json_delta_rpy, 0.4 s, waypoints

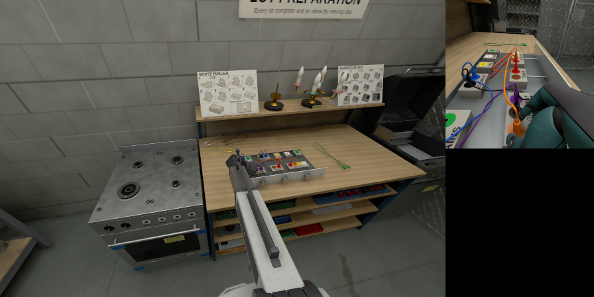R 742 -212 54, 51 -21 -83, -39 -92 0, 5, tips 16 31 121, 15 68 123, 7 33 79, -8 30 71, -18 30 63. Base. Camera 38 151 825, 77 -18 -61, -23 -97 0

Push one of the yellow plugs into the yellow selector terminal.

{"arm": {"position": {"x": -15.4, "y": 10.0, "z": 52.9}, "rotation": {"roll": -0.9, "pitch": 0.7, "yaw": 1.5}, "grip": 0.08, "thumb": {"thumb_x": -0.8, "thumb_y": -2.1, "thumb_z": 1.0}, "index": {"index_x": 0.0, "index_y": -2.0, "index_z": 0.0}, "middle": {"middle_x": -0.5, "middle_y": 2.0, "middle_z": 5.5}, "ring": {"ring_x": -0.9, "ring_y": 1.7, "ring_z": 5.3}, "little": {"little_x": 0.2, "little_y": 1.0, "little_z": 4.0}}}
